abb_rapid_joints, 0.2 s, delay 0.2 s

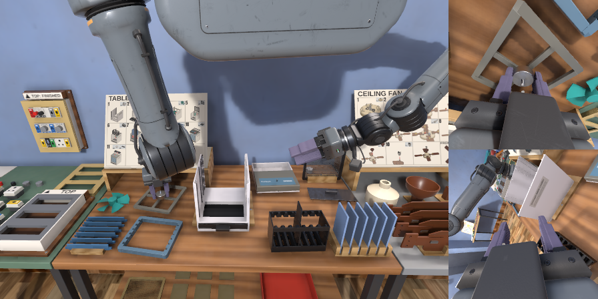R joints 38 76 -121 122 21 16 77, 189 -167 261, 30 85 -43, 47 -52 -71, 56. L joints -5 -12 13 79 17 -60 154, 401 264 41, 18 1 -98, -9 100 -1, 38. Torso joints 681. Base. Camera -417 140 608, 89 -14 -44, -17 -99 -3
T_ROB_R: MoveAbsJ [37.8,76.1,-121.5,121.7,20.9,15.5,76.7], vmax, fine, tool0;
T_ROB_R: g_MoveTo 56.0;
T_ROB_L: MoveAbsJ [-4.7,-12.1,13.3,79.2,17.3,-60.3,153.8], vmax, fine, tool0;
T_ROB_L: g_MoveTo 38.2;
Set_torso [680.8];
Set_base [0.0,0.0,0.0];

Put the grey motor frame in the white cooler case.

T_ROB_R: MoveAbsJ [37.8,76.1,-121.5,121.6,21.0,15.5,76.8], vmax, fine, tool0;
T_ROB_L: MoveAbsJ [-21.5,-11.2,8.3,103.6,14.7,-65.7,155.2], vmax, fine, tool0;
T_ROB_L: g_MoveTo 27.1;
